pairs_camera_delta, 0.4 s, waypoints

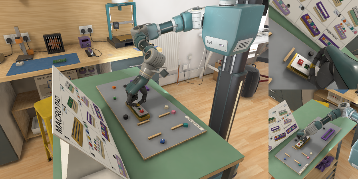R 12 74 793, 7 88 48, -89 26 -36, 3, tips 18 33 106, 19 58 107, 7 44 64, -10 43 57, -22 41 52. Base. Camera 501, -6 -87 -49

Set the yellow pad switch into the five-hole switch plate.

position x=+5 y=+13 z=-4 rotation rx=-1.4 ry=+0.5 rz=-0.8 grip=-3 thumb thumb_x=-1 thumb_y=+1 thumb_z=-1 index index_x=+1 index_y=-4 index_z=-2 middle middle_x=+0 middle_y=+0 middle_z=+0 ring ring_x=+0 ring_y=-1 ring_z=+0 little little_x=+1 little_y=-1 little_z=+0 | base forward=-1 left=+0 turn_left=-0.1
